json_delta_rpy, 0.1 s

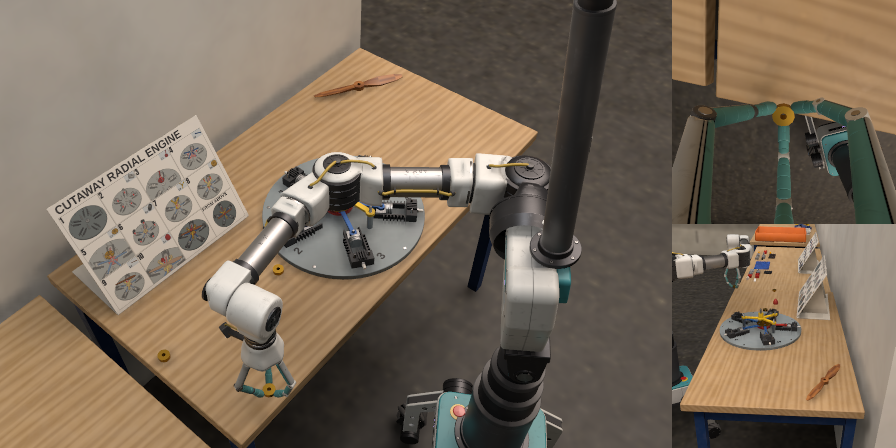R 531 192 57, 0 0 -100, -73 -68 -1, 21, tips 0 -17 198, 14 8 199, -16 9 199. Base. Camera 273 819 1346, 12 -64 -76, -99 -17 -1

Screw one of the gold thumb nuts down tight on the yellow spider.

{"arm": {"position": {"x": -4.9, "y": -17.7, "z": 13.2}, "rotation": {"roll": 0.1, "pitch": 0.0, "yaw": 6.2}, "grip": 0.04, "middle": {"middle_x": 0.8, "middle_y": -1.1, "middle_z": -1.0}}}
